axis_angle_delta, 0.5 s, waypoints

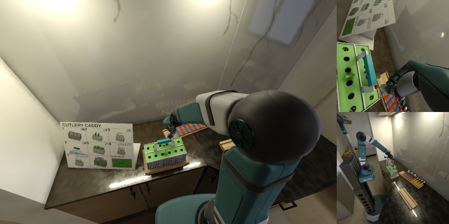R 478 93 229, 3 -29 -96, 80 58 -15, 0, tips 15 40 125, 23 53 126, 6 51 125. Base. Camera 22 165 820, 72 -7 -69, -10 -100 0

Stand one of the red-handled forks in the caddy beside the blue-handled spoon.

position: -0.6 0.3 -1.9; rotation: 0.25 0.59 -0.77 15.1; thumb: 0.0 0.9 -0.3; index: -0.1 -0.5 -0.2; middle: 0.1 -0.4 -0.2
base: 0.0 0.0 0.0
